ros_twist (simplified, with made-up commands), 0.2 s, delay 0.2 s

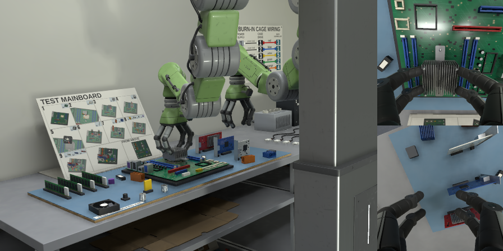R 492 -335 979, 0 0 -100, 26 97 0, 56, tips 19 -36 146, 18 36 147, -18 36 147, -18 -36 147. L 515 -25 927, 1 2 -100, -2 100 1, 54, tips 18 35 140, 18 -35 138, -18 -35 139, -18 35 138. Base. Camera -613 968 1258, 72 -68 -16, -69 -72 -4

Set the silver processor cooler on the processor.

right_twist: {linear: {x: 0.000, y: 0.000, z: 0.000}, angular: {x: 0.00, y: 0.00, z: 0.00}}
right_gripper: {position: 0.056}
right_thumb: {thumb_x: 0.000, thumb_y: 0.000, thumb_z: 0.000}
right_index: {index_x: 0.000, index_y: 0.000, index_z: 0.000}
right_middle: {middle_x: 0.000, middle_y: 0.000, middle_z: 0.000}
right_ring: {ring_x: 0.000, ring_y: 0.000, ring_z: 0.000}
left_twist: {linear: {x: 0.000, y: 0.000, z: -0.013}, angular: {x: 0.00, y: 0.00, z: 0.00}}
left_gripper: {position: 0.040}
left_thumb: {thumb_x: 0.000, thumb_y: -0.004, thumb_z: -0.006}
left_index: {index_x: 0.000, index_y: -0.004, index_z: 0.008}
left_middle: {middle_x: 0.000, middle_y: 0.000, middle_z: 0.000}
left_ring: {ring_x: 0.000, ring_y: -0.003, ring_z: -0.005}
cmd_vel: {linear: {x: 0.000, y: 0.000}, angular: {z: 0.00}}
